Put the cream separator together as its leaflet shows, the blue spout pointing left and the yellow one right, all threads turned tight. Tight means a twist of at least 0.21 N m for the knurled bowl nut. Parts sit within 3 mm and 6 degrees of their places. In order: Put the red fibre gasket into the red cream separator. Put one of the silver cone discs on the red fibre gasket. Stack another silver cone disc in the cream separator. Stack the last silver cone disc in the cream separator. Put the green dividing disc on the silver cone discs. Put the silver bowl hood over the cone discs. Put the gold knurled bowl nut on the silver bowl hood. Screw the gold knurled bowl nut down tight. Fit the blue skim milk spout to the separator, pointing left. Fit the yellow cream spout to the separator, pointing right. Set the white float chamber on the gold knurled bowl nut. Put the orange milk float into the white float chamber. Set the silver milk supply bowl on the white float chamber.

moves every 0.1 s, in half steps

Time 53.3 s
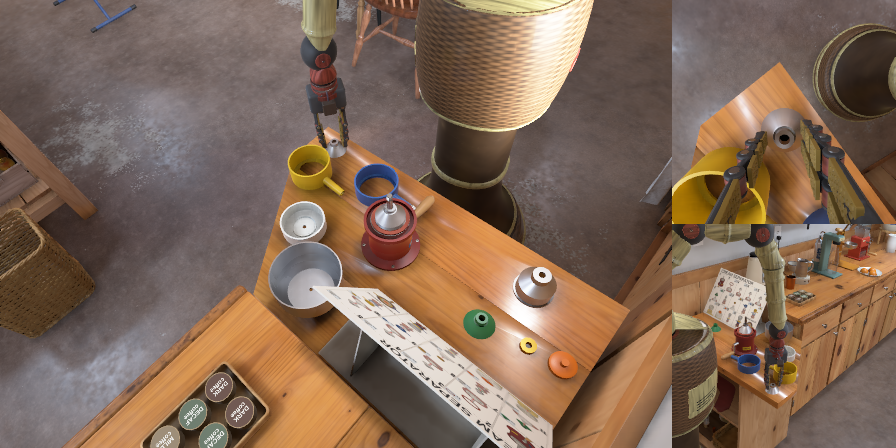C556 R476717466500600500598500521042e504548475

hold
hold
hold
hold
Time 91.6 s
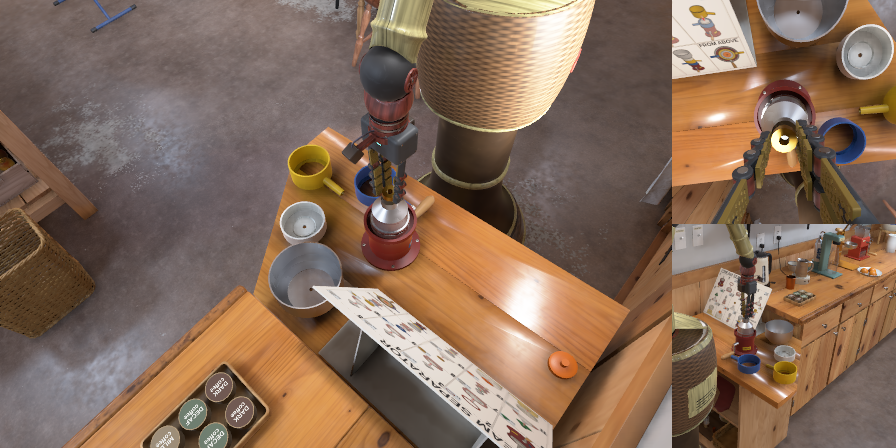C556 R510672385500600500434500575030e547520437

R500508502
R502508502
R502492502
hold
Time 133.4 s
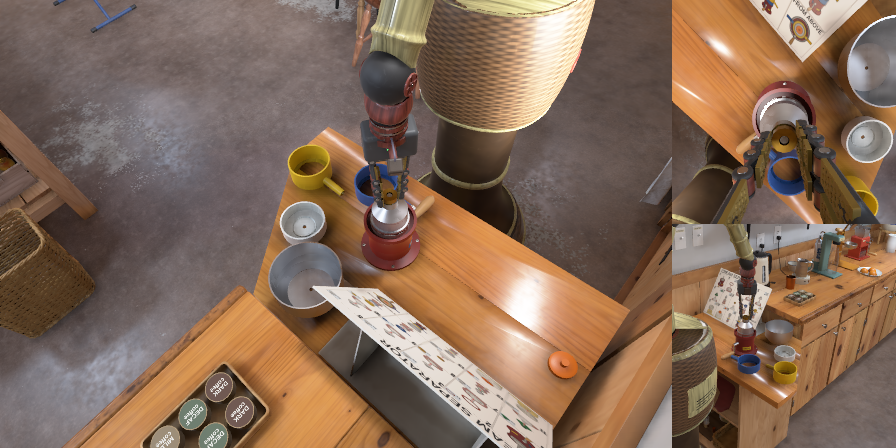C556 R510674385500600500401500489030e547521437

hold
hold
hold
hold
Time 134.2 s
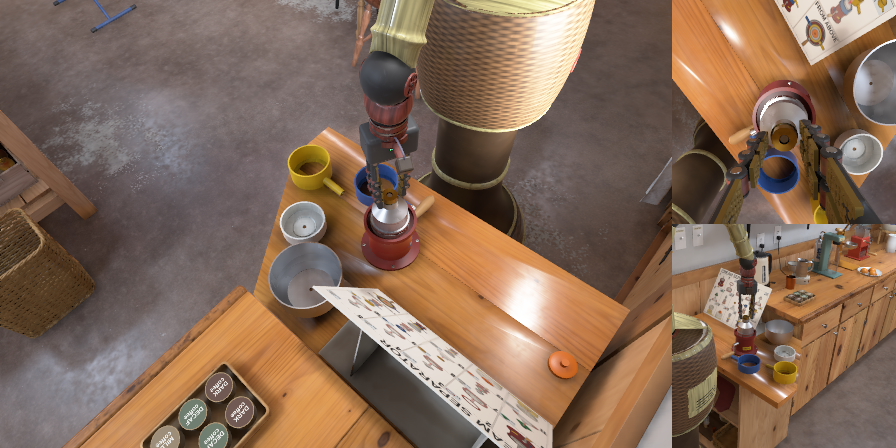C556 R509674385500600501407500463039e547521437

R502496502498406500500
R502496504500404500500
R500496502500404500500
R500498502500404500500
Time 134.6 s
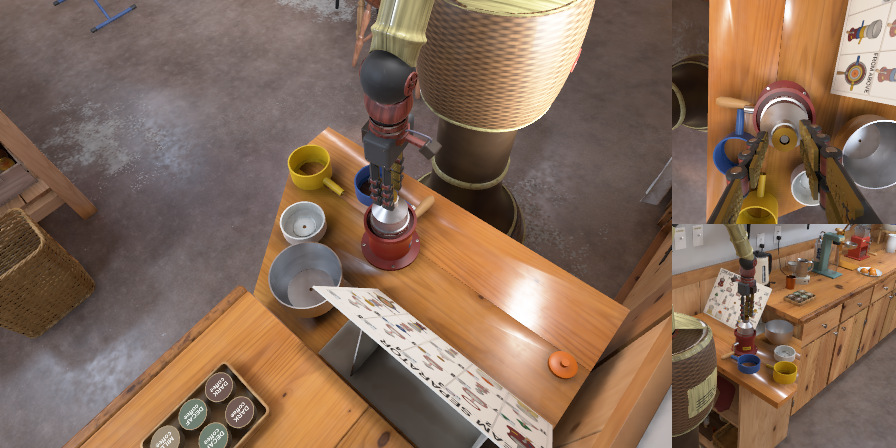C556 R510674386500600500453500412039e547521437

R500498502500412500500
R502496502500444500500
R502496502
hold
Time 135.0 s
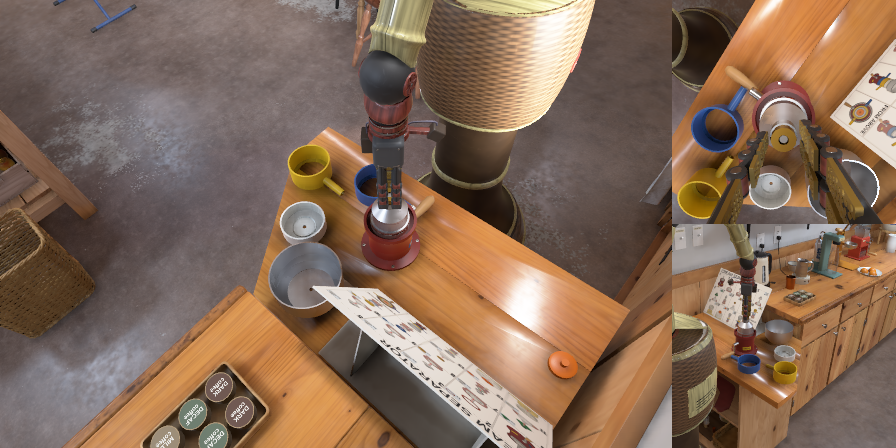C556 R510674386500600500493500400039e547521437

R500498502500500500500
hold
hold
R502496502500500500461
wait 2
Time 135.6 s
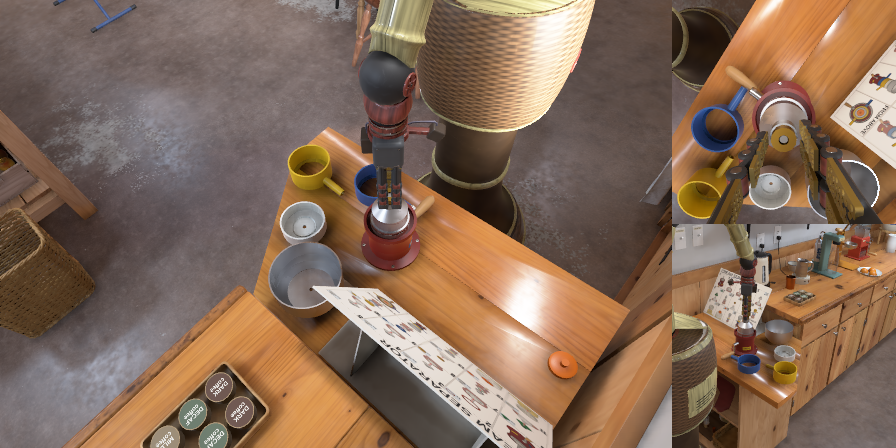C556 R510674386500600500493500400039e546521437

hold
hold
hold
hold
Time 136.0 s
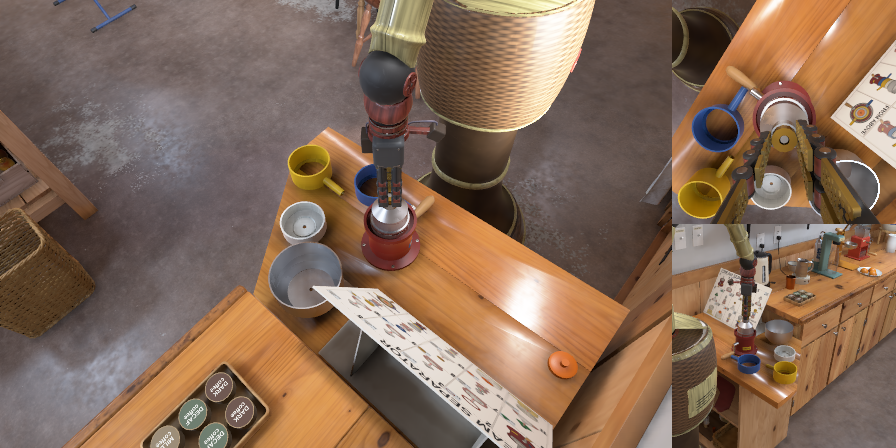C556 R510674386500600500493500400031e546521437

hold
hold
hold
R500496500500508502500
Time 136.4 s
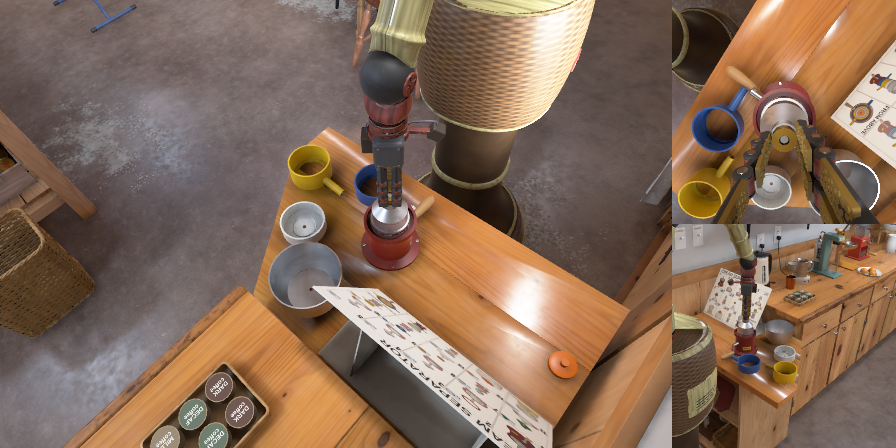C556 R510674386500600500493500400030e546521437

R500496500500540502500
R500496500500572500500
R500496502498578500500
R500496502498568500500
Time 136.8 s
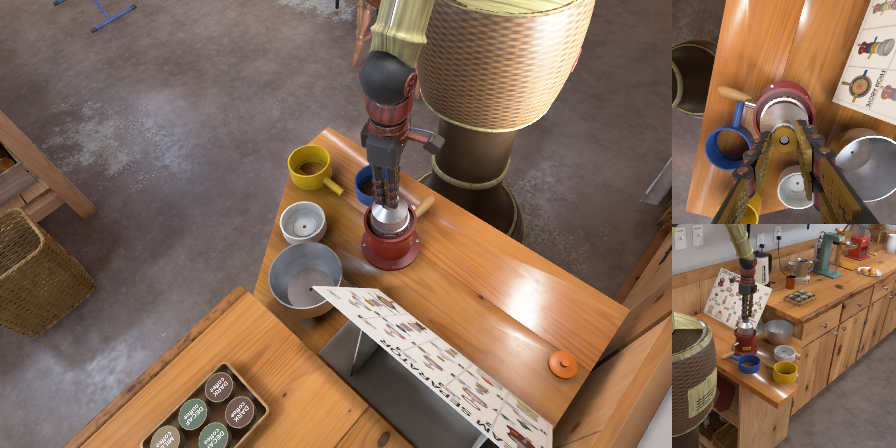C556 R510674386500600500454500411030e547521437

R500496502500552500500
R500496502500538500500
R500496502500522500500
hold
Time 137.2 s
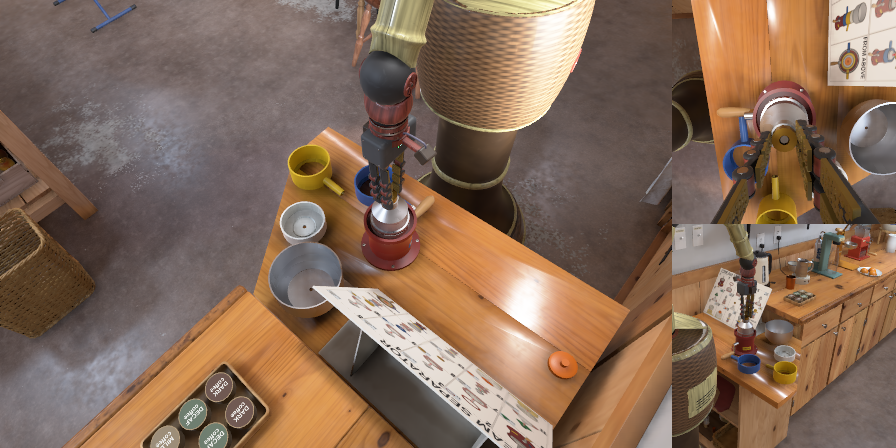C556 R510674386500600500431500428030e546521437

hold
R500496502500538500500
R500496502500576500500
R500496502500582500500
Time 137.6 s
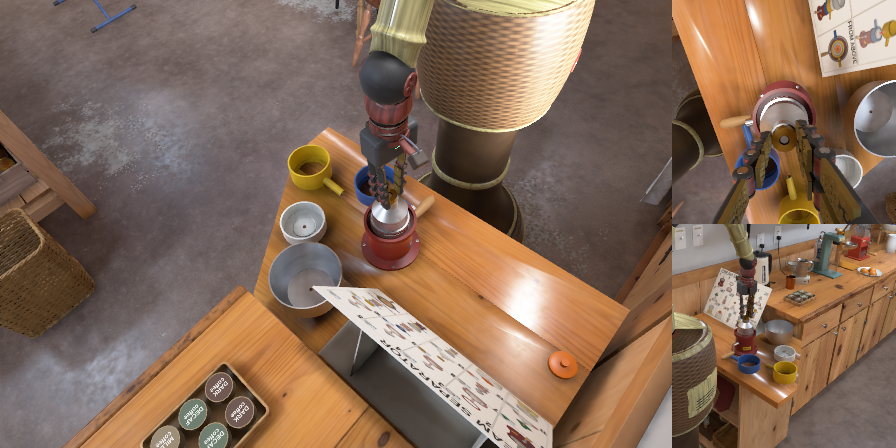C556 R510674385500600500414500449030e546521437

R500496502500568500500
R500496502500552500500
R502496502500538500500
R502496502500522500500
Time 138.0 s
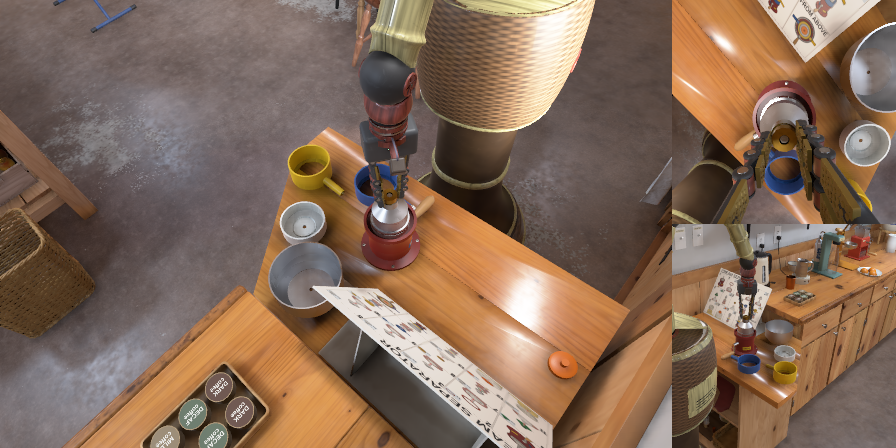C556 R510674385500600500401500486030e546521437

hold
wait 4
R504496502
hold
hold
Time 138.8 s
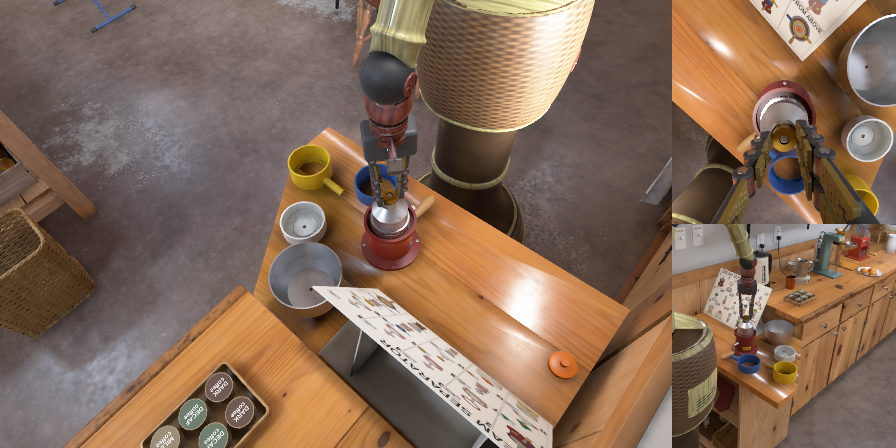C556 R510674385500600500401500489030e547521437

R504496502500528500500
R504496502500554500500
R504496504500560500500
R504496504500550500500
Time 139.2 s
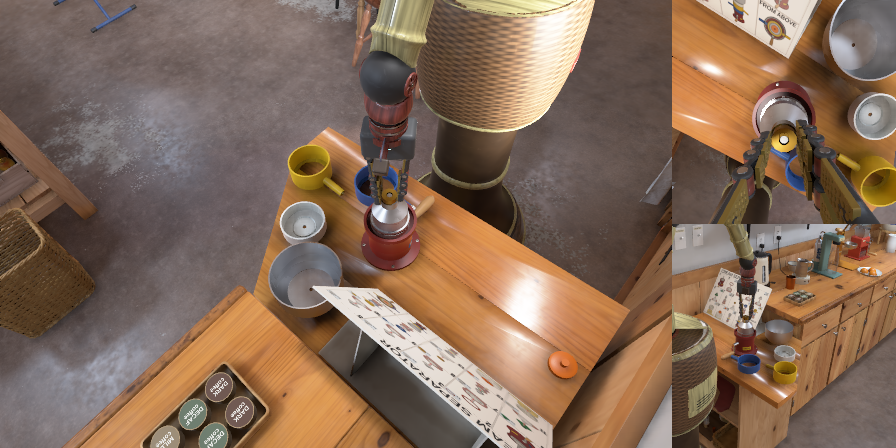C556 R509674385500600500402500521030e547521437

R504496504500540500500
R504496504500530498500
R504496504500518498500
hold
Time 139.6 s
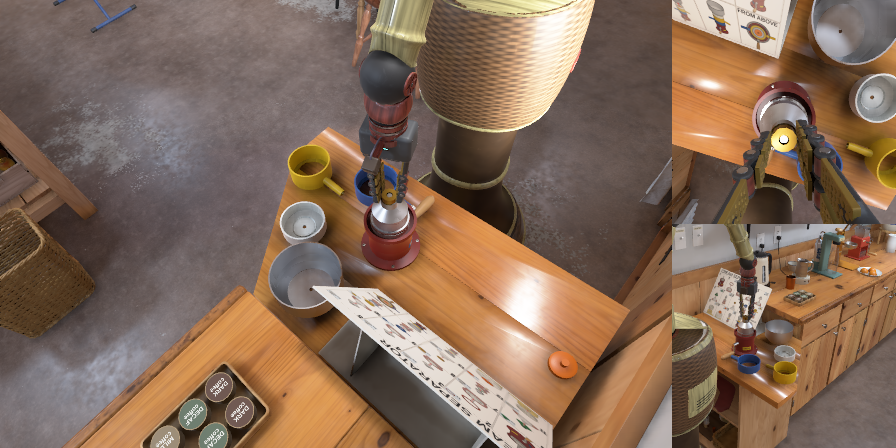C556 R509674385500600500407500536030e547521437

hold
R506496502500504500515
hold
hold
hold
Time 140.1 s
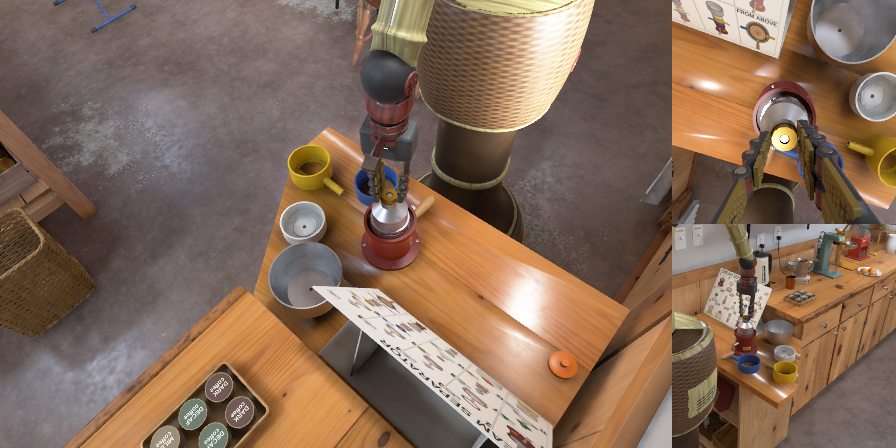C556 R510674386500600500407500537036e547521437

hold
R500498502
hold
hold
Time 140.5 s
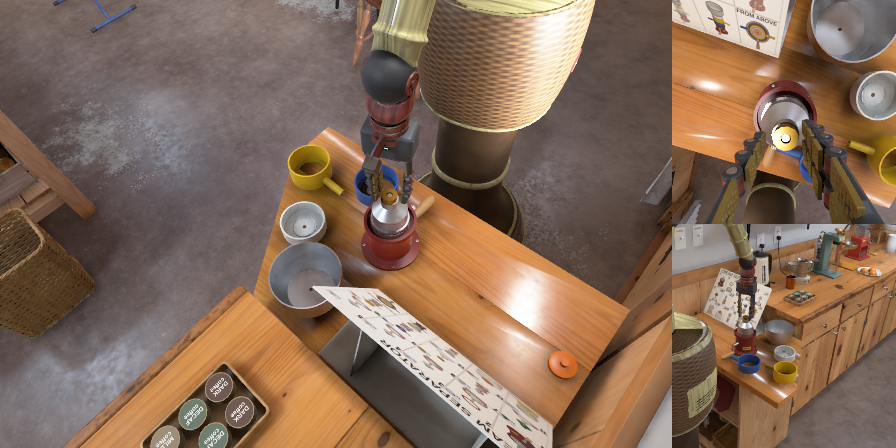C556 R510674386500600500408500538045e547521437

hold
R500474504500498500540
R500452510500492500540
R496448532500472500540
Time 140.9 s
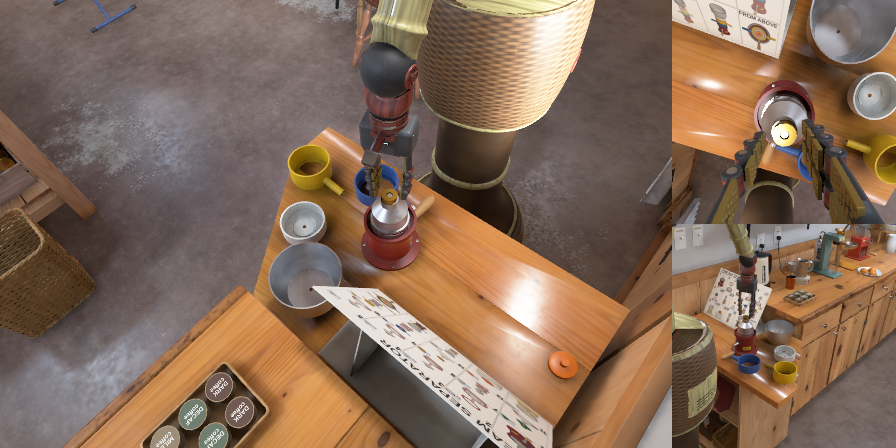C556 R510669386500600500407500536045e548518440

R495466562500448500540
R491500580500432500540
R489532586502428500540
R489558584502428500540
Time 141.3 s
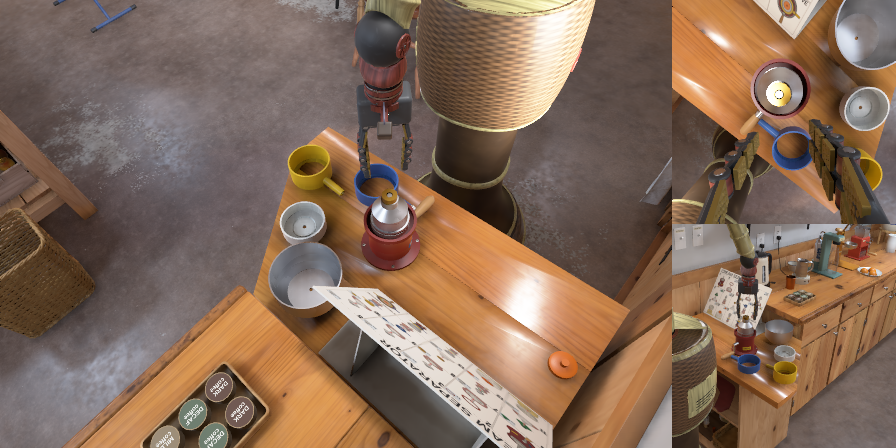C556 R508669401500600500400500493067e547514447

R489566578500430500540
R493572576502434500540
R495576572502440502540
R495580566500446502539
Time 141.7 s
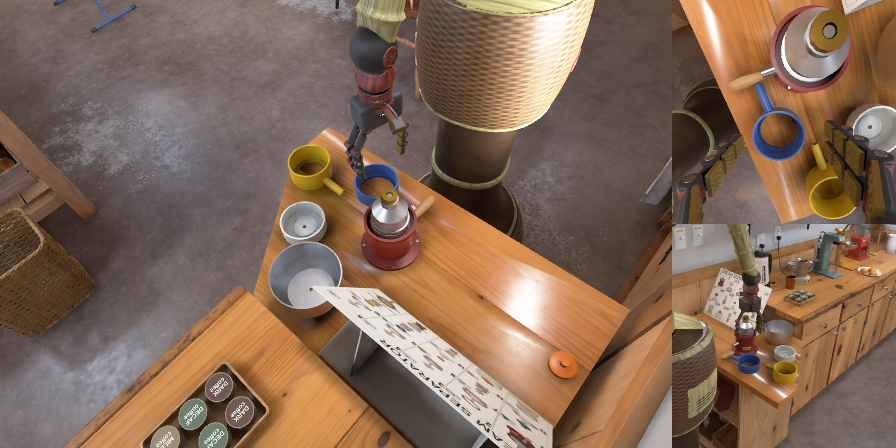C556 R506684416501600500415501447102e538522449

R497582560500450502500
R497576544500462502500
R498566530500474502500
R500550518500486502500
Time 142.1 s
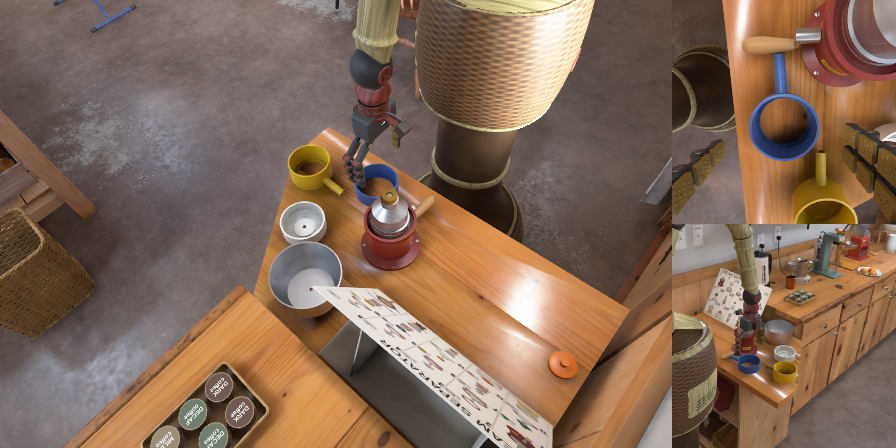C556 R504701426501600500434500425132e530533448

R502534508500494502500
R502516502500498502500
hold
hold
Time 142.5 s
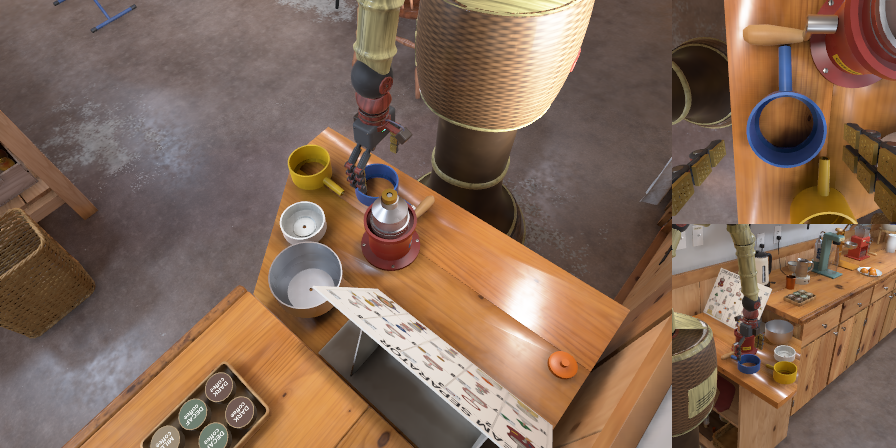C556 R504706427500600500436500423132e528537447

R504496502500500500500
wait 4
R502496500
hold
hold
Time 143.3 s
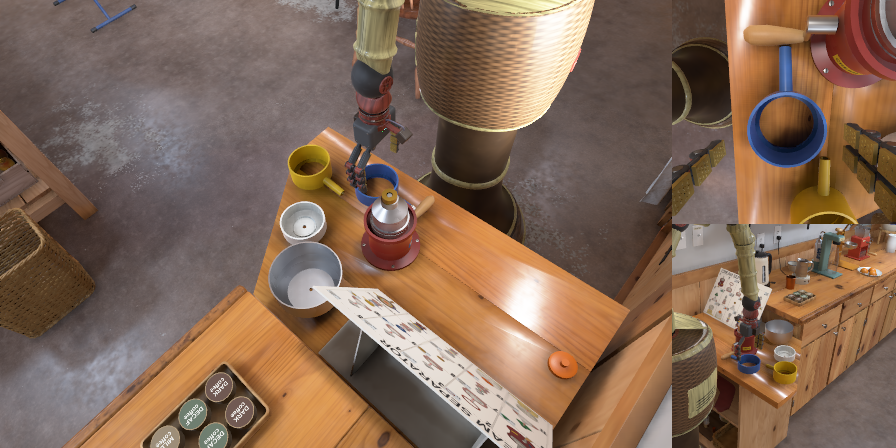C556 R504706427500600500436500423132e528537447

R500520498
R496544496
R498556498
R498548498
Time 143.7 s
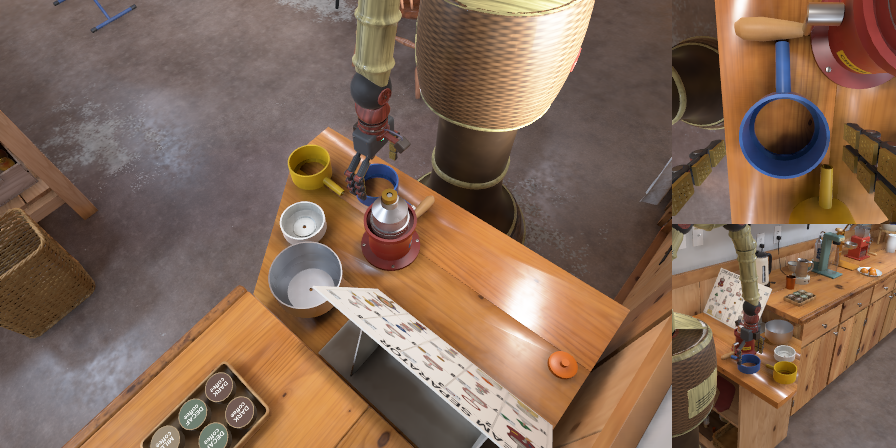C556 R503714426500600501436501423132e525544444

R502536502
R504522502
hold
R502500500
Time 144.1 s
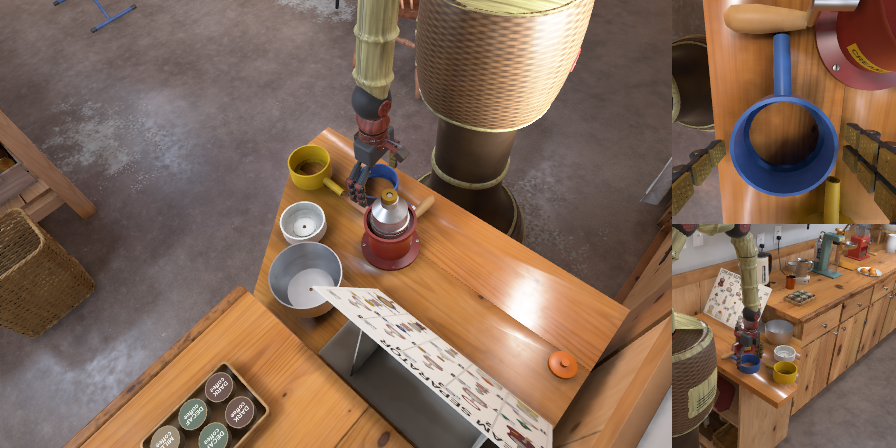C556 R503720426500600500436500423132e524550443

hold
hold
R502496500500500500472
hold
hold
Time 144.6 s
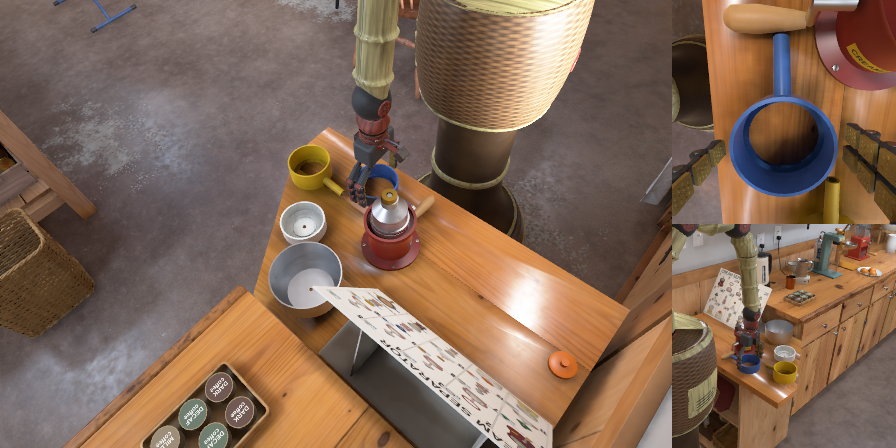C556 R503720426500600500436500423131e524550443

hold
hold
hold
hold
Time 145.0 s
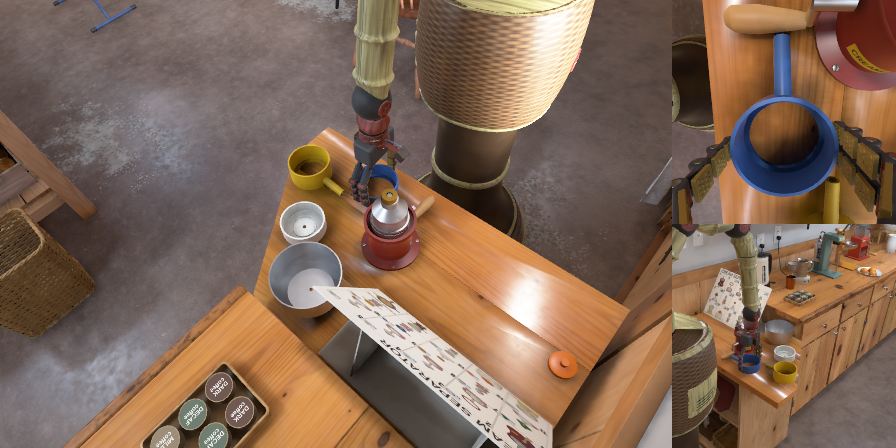C556 R503720426500600500436500423111e524550443

hold
R502494502
R502472500
R502444500
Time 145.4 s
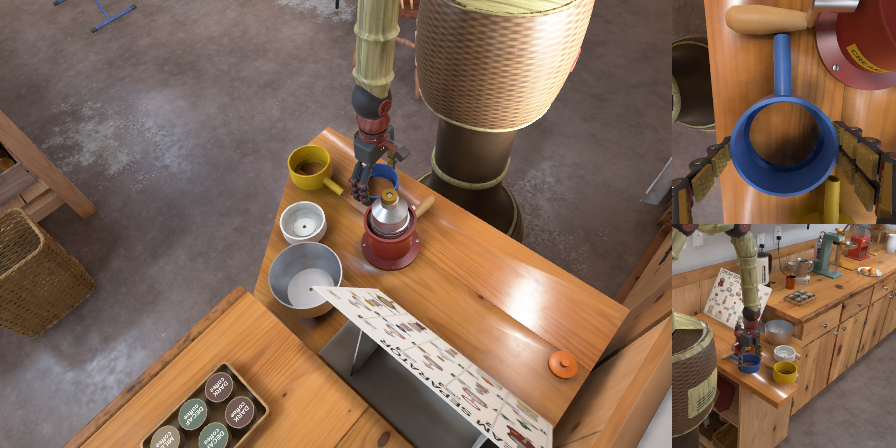C556 R504718426500600500436500423111e524548444

R502412494
R504394492
R504386484
R506388478
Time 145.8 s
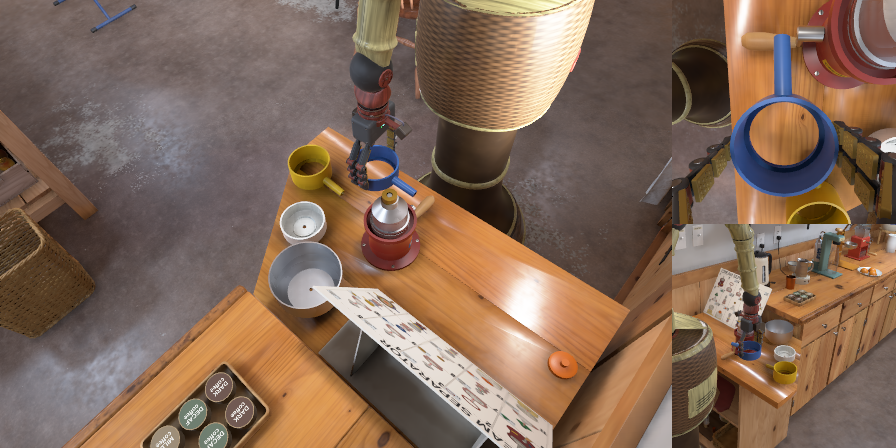C556 R504698425499600500436499423111e532531448

R506390468
R507392460500502498500
R509396448
R511402440500502498500
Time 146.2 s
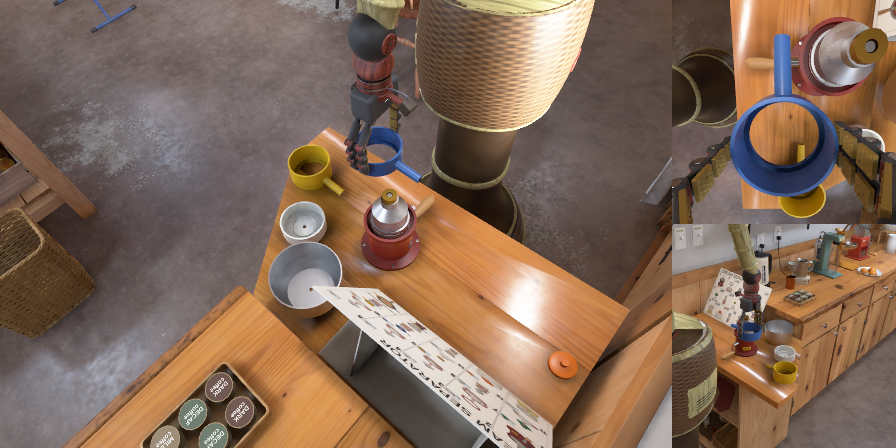C556 R505676417499600499436499424111e542516452

R513414426
R513430414500502498500
R515466404500504498500
R517504402500504500500
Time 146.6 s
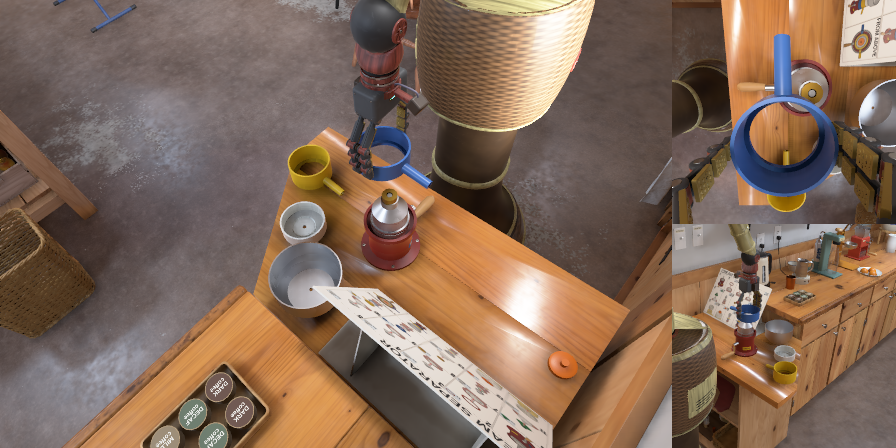C556 R508662399500600500434500425111e548511448

R515550420
R509580444
R506588472
R504576490
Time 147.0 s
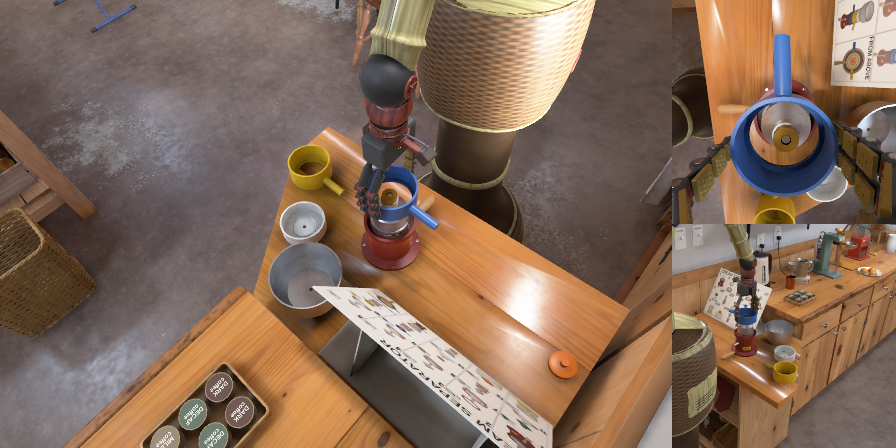C556 R510677386500600502434501425111e546523436

R502556502
R502538504
R500516502
hold
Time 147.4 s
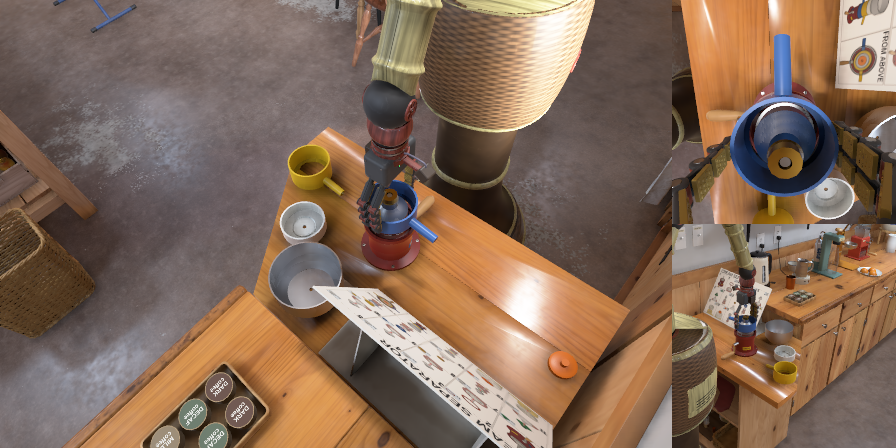C556 R510686386500600500434500425111e544530432

R500498502
hold
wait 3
R500496504
hold
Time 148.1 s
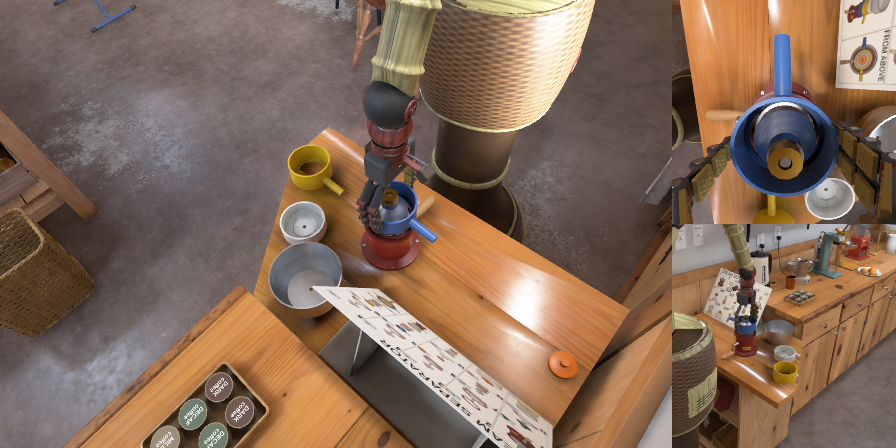C556 R510686386500600500434500425111e543530432

hold
hold
R500498502
R500504502
R502508500
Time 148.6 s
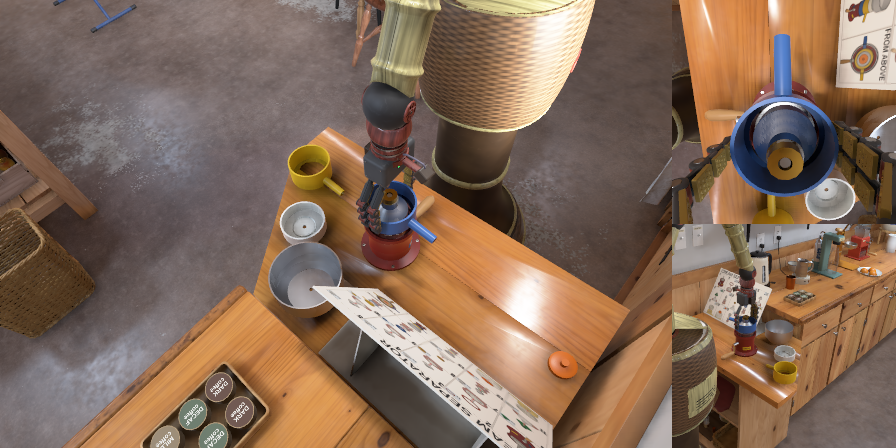C556 R510687386500600500434500425111e543530432

R502508500
R500506502
R500506502
R502508502
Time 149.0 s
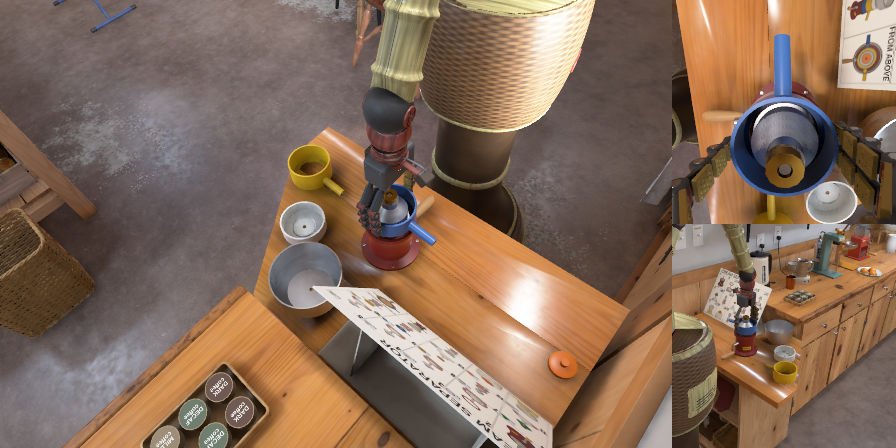C556 R510690386500600500434500425111e543532432

R502508502
R502508502
R500506502
R500508502
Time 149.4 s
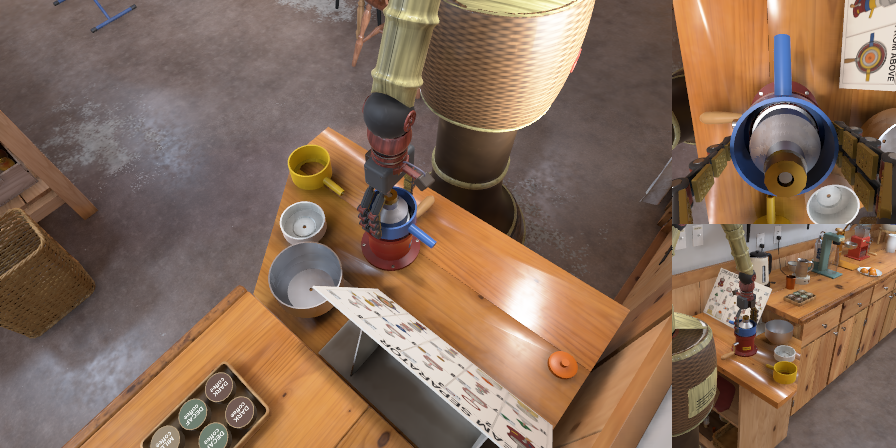C556 R510692386500600500434500425111e542534431

R500508502
R502506502
hold
R502496502
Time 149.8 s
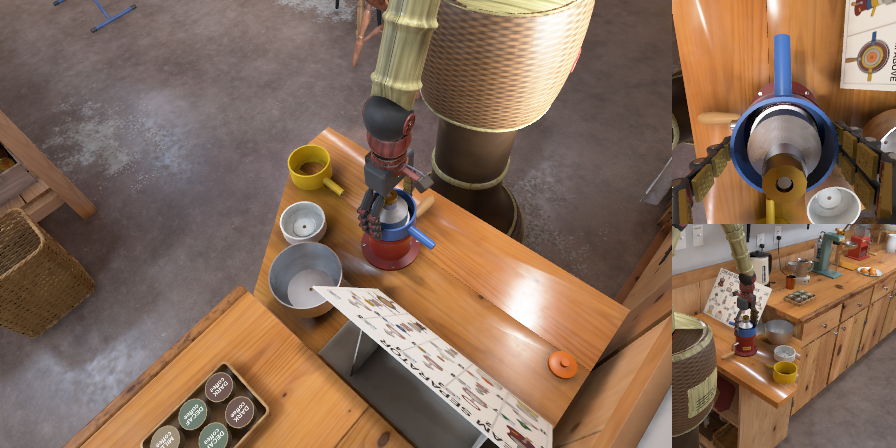C556 R509693386500600500434500425111e542535430

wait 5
R502496502500500500521
hold
hold
hold
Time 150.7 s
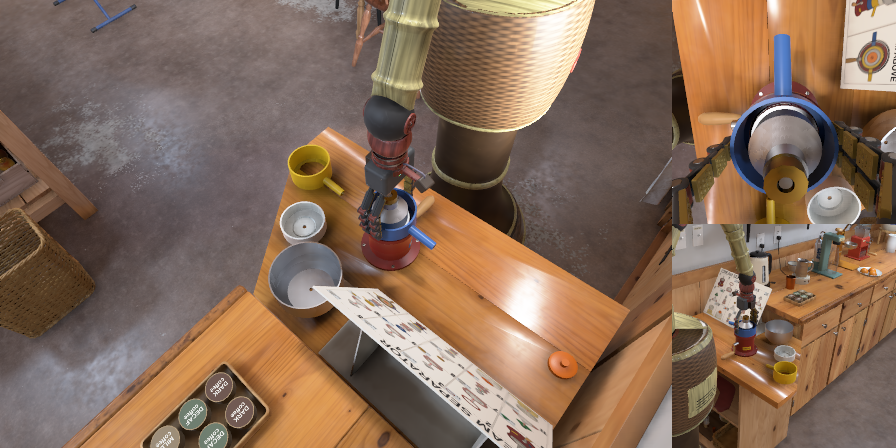C556 R510693386500600500434500425111e542535430

hold
hold
R500498502
hold
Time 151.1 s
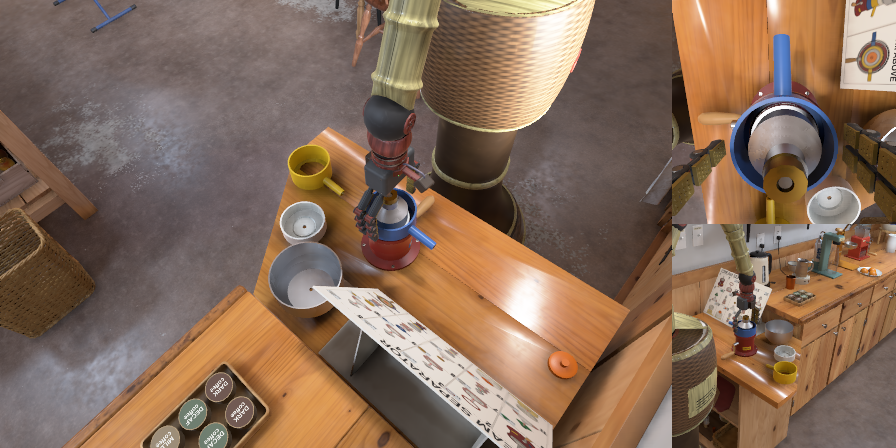C556 R510693386500600500434500425132e542535430

R500490504
R498468506
R490450516
R467450542
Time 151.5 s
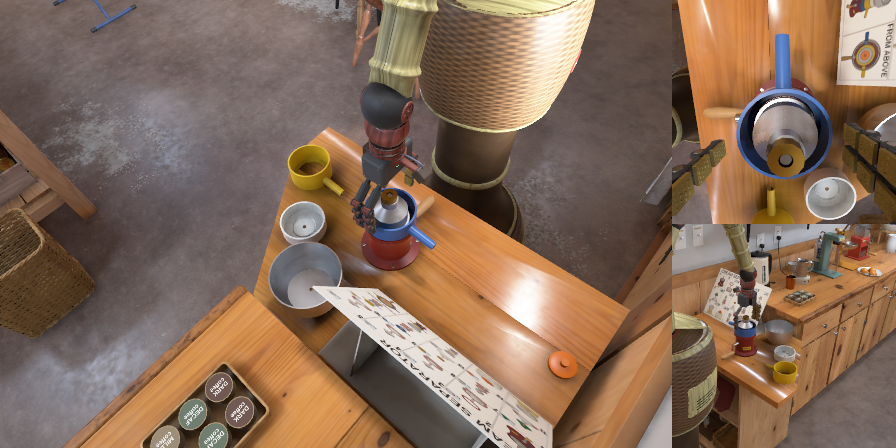C556 R508687388500600500434500425132e542531433

R445466569
R433488583
R431504585
R431514585
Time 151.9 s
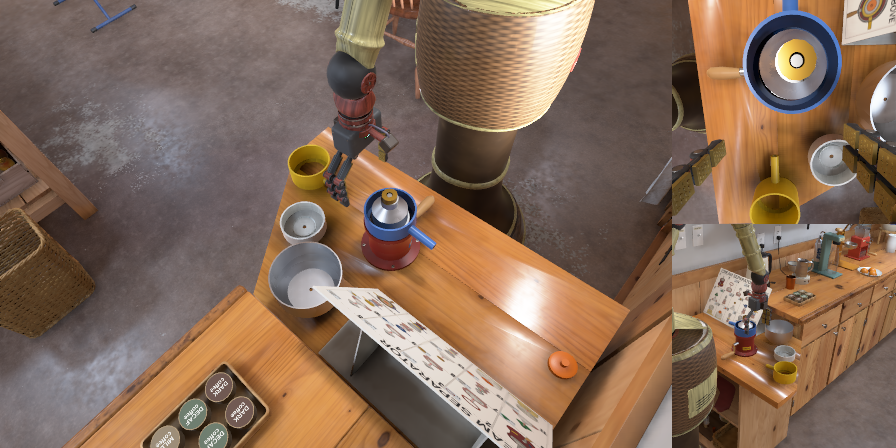C556 R494685405500600500434500425132e535527443

R433518581
R435522581
R437526583
R435526583
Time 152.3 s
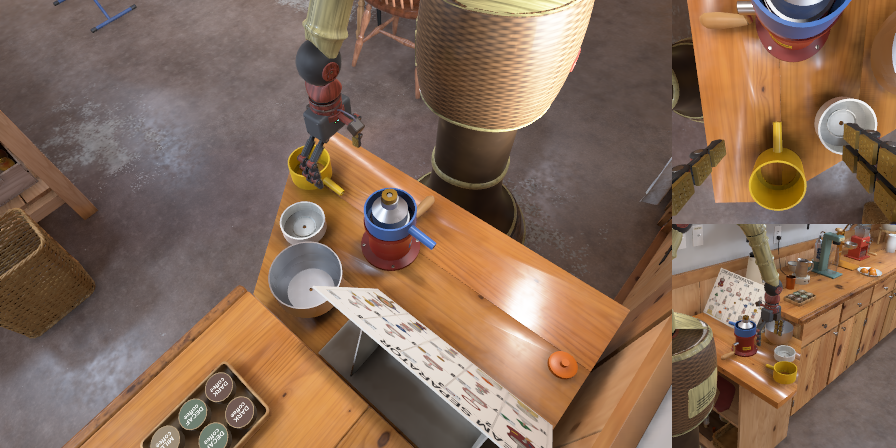C556 R480691422501600500434500425132e524531451

R437530581
R435532579
R441534575
R447532565
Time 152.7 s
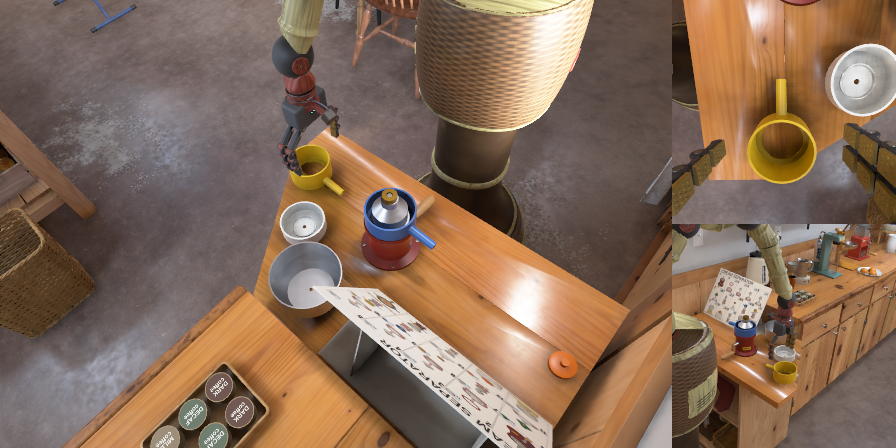C556 R466698438501600500434500425132e514537460

R459528553
R472522536
R484514522
R494506510
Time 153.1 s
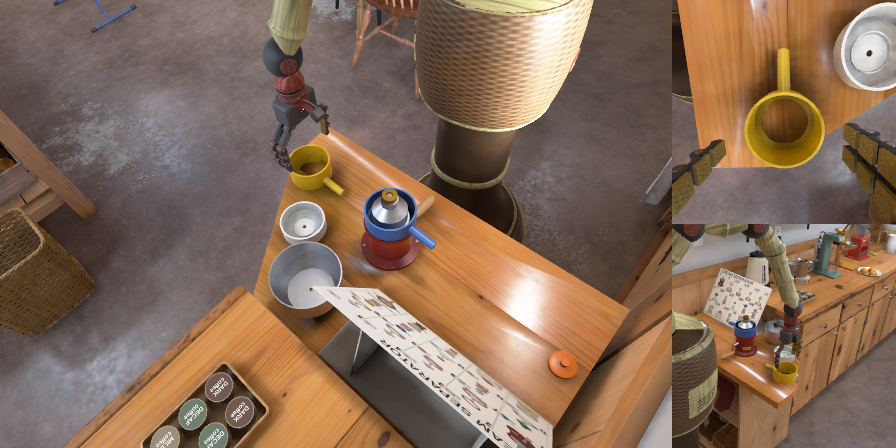C556 R460703445501600500434500425132e508543465

hold
hold
hold
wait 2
R504496500
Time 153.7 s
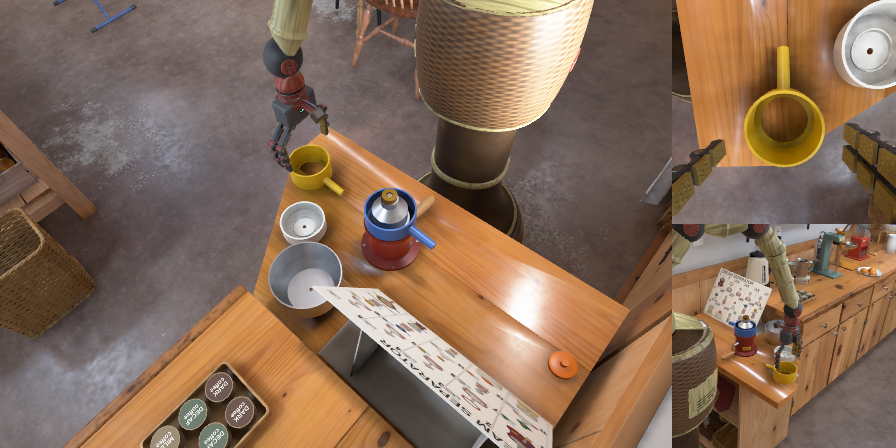C556 R460703445500600500434500425132e508543465

hold
R504496500
hold
hold
R504520500
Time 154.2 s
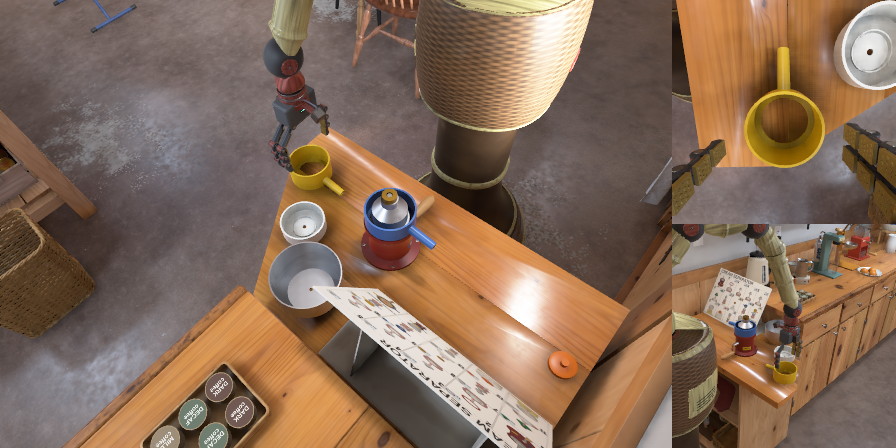C556 R460703445500600500434500425132e508543465

R504542500
R504554500
R500546498
R502534500
